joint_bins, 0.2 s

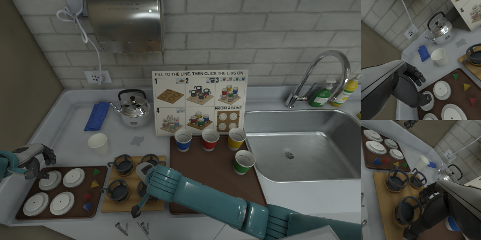R joints 18 7 -58 101 -4 -74 38, 366 38 81, 1 0 -100, 92 39 1, 90, tips 15 -6 125, 24 99 126, 6 99 126. L joints 8 42 -10 112 31 -72 23, 447 339 163, 0 0 -100, -100 0 0, 32, tips 15 -23 124, 23 -70 125, 6 -70 125. Torso joints 519. Base. Head -12 47. Camera 97 -16 676, 67 -14 -73, -21 -98 0

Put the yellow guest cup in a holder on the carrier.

132 150 140 146 151 128 113 238 128 128 128 128 128 128 128 128 128 128 128 128 128 128 128 128 85 128 128 128 128 128 128 128 128 128 128 128 128 128 128 128
